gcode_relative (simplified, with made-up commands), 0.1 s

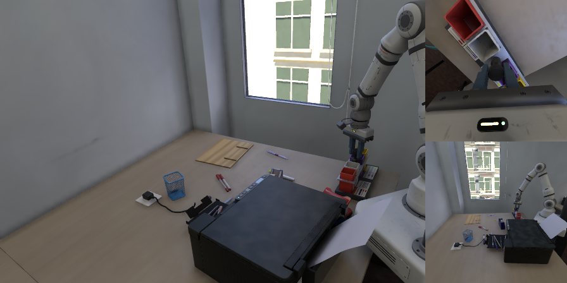R 446 -24 138, 0 0 -100, 99 16 0, 29. Base. Camera -523 786 785, 88 -19 -43, -26 -96 -9

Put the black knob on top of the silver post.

G91 G1 X0.1 Y-0.1 Z-2.0 A0.0 B0.0 C0.0 S25.4
